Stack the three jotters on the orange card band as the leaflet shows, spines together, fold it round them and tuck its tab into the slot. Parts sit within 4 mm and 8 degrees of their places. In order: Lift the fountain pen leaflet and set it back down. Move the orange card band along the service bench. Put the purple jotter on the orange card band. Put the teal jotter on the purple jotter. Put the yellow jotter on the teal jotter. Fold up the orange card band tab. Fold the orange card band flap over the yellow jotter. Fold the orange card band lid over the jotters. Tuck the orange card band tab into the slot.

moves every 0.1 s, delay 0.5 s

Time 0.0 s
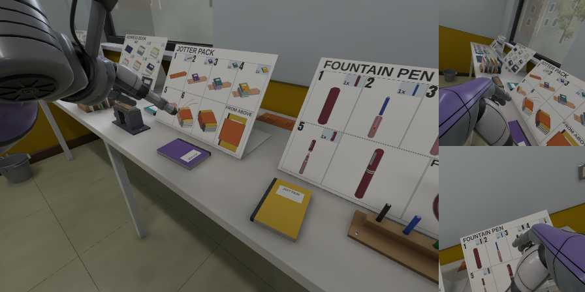C533 R567512292465561571588496547096t515488623i521606624m504606625r487607622e620523220 L470530341553564555569505428096t515512623i521394624m504394625r487393622e398540294 E519533

hold
R500498500 L500498500
R500493499e499498504 L500493500e505502503
R500487499e498493506 L500486499e508500504
R500481500e498487505 L500481499e509495504
R500476500e497483505 L500476500e510491505
R499471499501500500500e497479506 L500471500501500500500e512488506
R499469499e497477506 L500469500e512486506
R500475500e497479503 L500475500e509485503
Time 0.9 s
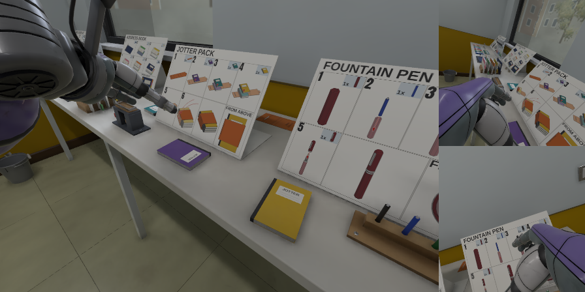C533 R567511292465561571588496547096t515488623i521606624m504606625r487607622e620524221 L471530341553564555569505428096t515512623i521394624m504394625r487393622e399542295 E519533

R500478500e498481501 L500478500e507485501
R500478500e498480499 L500478500e506484500
R500475500e498478500 L500475500e507483501
R500475500e498478499 L500476500e507483500
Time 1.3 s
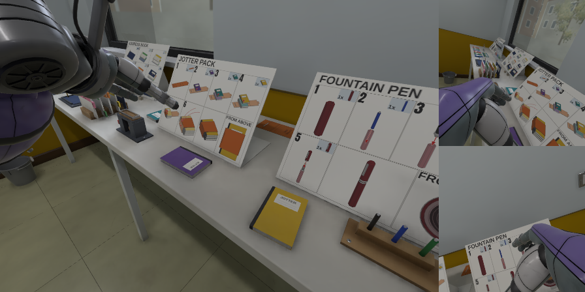C533 R568509294465560572588495547096t515488623i521606624m504606625r487607622e620526225 L471528343554564556569506427096t515512623i521394624m504394625r487393622e404547298 E519533

R500476499e498477498 L500476500e505482499
R500478499e498478496 L500477499e505483498
R500476500e498477497 L500476499e505481498
R500475500e498476496 L500476500e505482497
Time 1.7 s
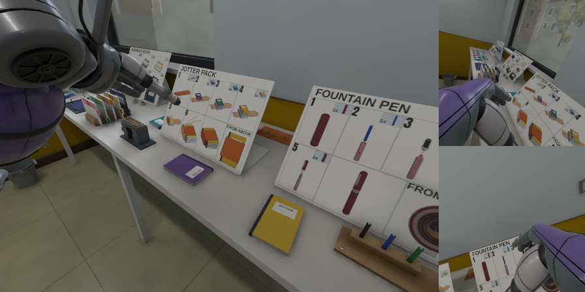C533 R569509296465560572588495547096t515488623i521606624m504606625r487607622e620527227 L472527345553563556569506428096t515512623i521394624m504394625r487393622e408550301 E519533

R500476500e498476495 L500476500e505482496
R500479500e498478494 L500479500e507485495
R500481501e498479492 L500481500e507487493
R501488502e498484491 L500489501e504491491
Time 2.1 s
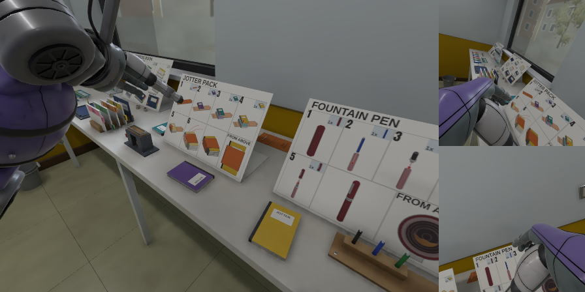C533 R569509298465560572588495547096t515488623i521606624m504606625r487607622e620528229 L473527347554563556569506427096t515512623i521394624m504394625r487393622e412553304 E519533

R501496502499500500500e499493494 L501497502499500500500e503497494
R501501501 L501501502e503501498
hold
hold
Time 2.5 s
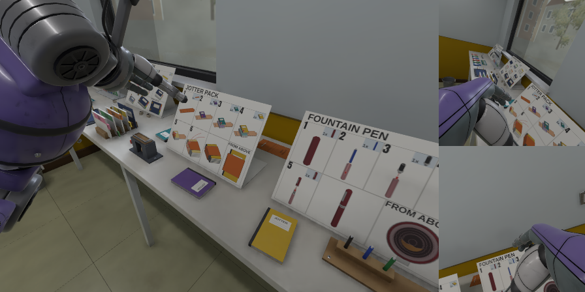C533 R571510302465560572588495547096t515488623i521606624m504606625r487607622e620530231 L474529351554563556569506427096t515512623i521394624m504394625r487393622e415557306 E519533

hold
hold
R499499500
R497500501500499502500
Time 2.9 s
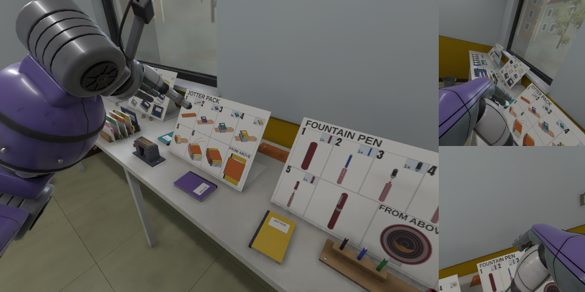C533 R572515305465561571588496547096t515488623i521606624m504606625r487607622e620531231 L475533354554564555569505427096t515512623i521394624m504394625r487393622e418560306 E519533

R492502502499497506500
R486505502499496512500e500502499
R479507502499494517500e500502497
R473508501497493522500e501503497
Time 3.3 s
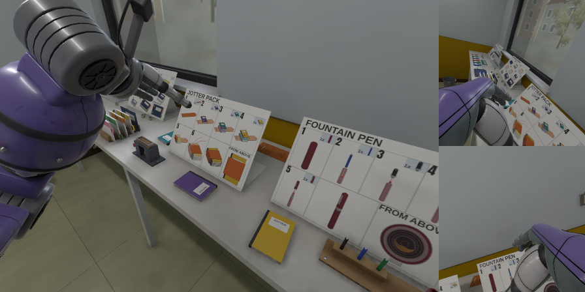C533 R572514305465561571588496547096t515488623i521606624m504606625r487607622e620531231 L475532354554564555569505427096t515512623i521394624m504394625r487393622e418560306 E519533

R468508500495491528500e501505497
R464506498493491534500e501506496
R461504494490492540500e501507495
R458499490486492546500e501507495
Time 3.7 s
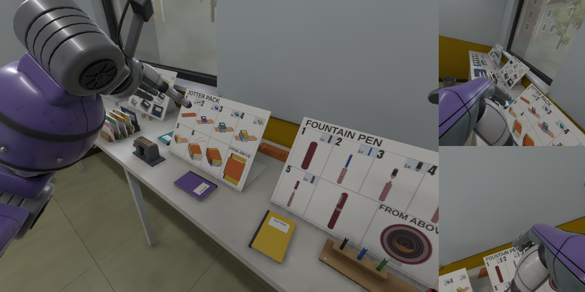C533 R567515306455557569586506551096t515488623i521606624m504606625r487607622e620532232 L475532354554564555569505427096t515512623i521394624m504394625r487393622e418560306 E519533

R458494488482493551500e502509494
R461488486476494557500e501510494
R466480485470496561500e501509493
R475474487465497563500e502509491
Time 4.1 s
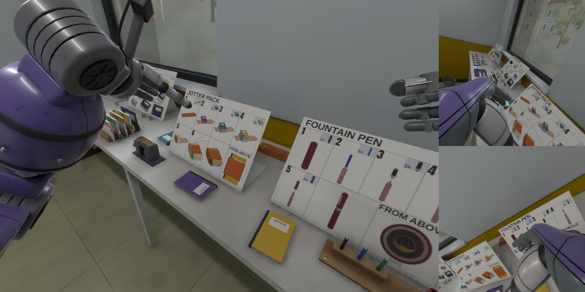C533 R552518305428537558569544558096t515488623i521606624m504606625r487607622e621534231 L475533354554564555569505427096t515512623i521394624m504394625r487393622e418560306 E519533

R484468490460497565500e501509492
R495464496454496568500e501511493
R507464504451496568500e501510493
R519467513448496570500 L500500500
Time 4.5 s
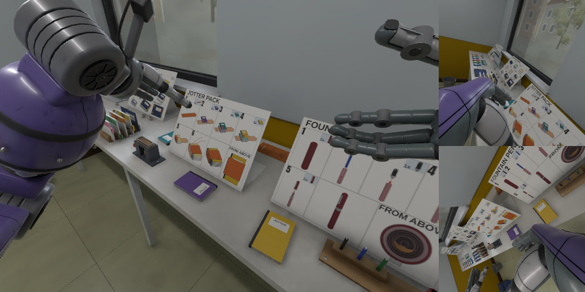C533 R535513300413490548512590542096t515488623i521606624m504606625r487607622e621537229 L475533354554564555569505427096t515512623i521394624m504394625r487393622e418560306 E519533

R530473520447495570500
R539482526448495570500
R546492532447495572500
R550505535450496570500
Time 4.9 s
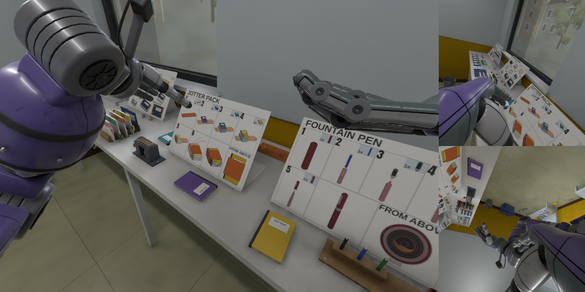C533 R531498298442452565429570488096t515488623i521606624m504606625r487607622e622540226 L475532354554564555569505427096t515512623i521394624m504394625r487393622e418560306 E519533

R553518536454498569500e499509493
R553530534457501567500e500508492
R551539530461503564500e500507492
R547548524464506560500e500506492
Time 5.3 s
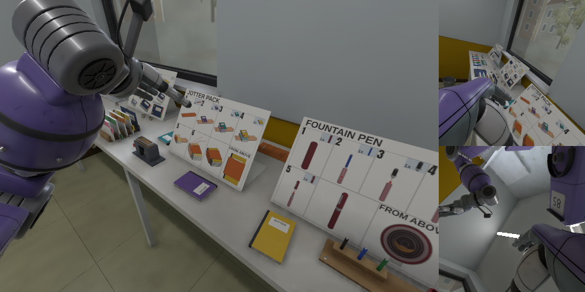C533 R546490307478475594413460469096t515488623i521606624m504606625r487607622e622544222 L475532354554564555569505427096t515512623i521394624m504394625r487393622e418560306 E519533

R544553518467510557500e500505493
R538555511470512551500e500504493
R531554506473513544500e500503495
R526552501476514539500e500502495
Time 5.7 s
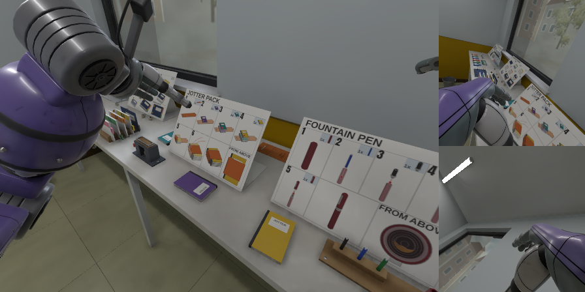C533 R567500321477520595489402517096t515488623i521606624m504606625r487607622e622547219 L475532354554564555569505427096t515512623i521394624m504394625r487393622e418560306 E519533

R520546497480513532500
R517540494482512526500
R512531494486510519500
R508524494489508514500
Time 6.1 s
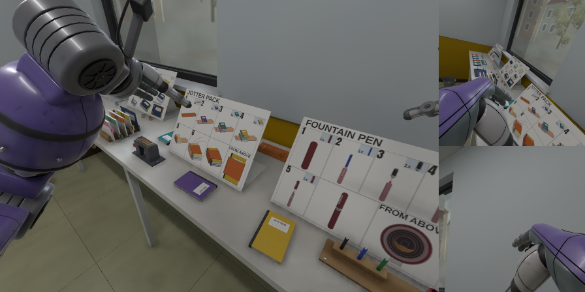C533 R583522328465538585561440552096t515488623i521606624m504606625r487607622e622549216 L475532354554564555569505427096t515512623i521394624m504394625r487393622e418560306 E519533

R504515496493505509500
R502507498497503504500
R501502499
R500500500
